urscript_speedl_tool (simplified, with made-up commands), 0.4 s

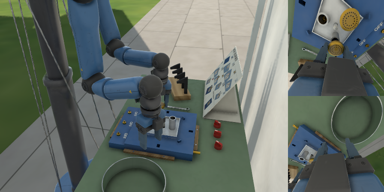R 16 588 656, 0 100 0, -77 0 -64, 61. L 65 633 958, -1 100 0, -99 -1 -12, 51. Base. Camera 768, -1 52 85, 100 1 0

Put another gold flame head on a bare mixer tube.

right: speedl(in_tool([0.000, 0.000, 0.000, 0.00, 0.00, 0.00]), a=5)
right: rq_move(91)
left: speedl(in_tool([0.029, -0.014, 0.015, 0.02, 0.01, 0.02]), a=5)
left: rq_move(154)
set_base([0.000, 0.000, 0.000])
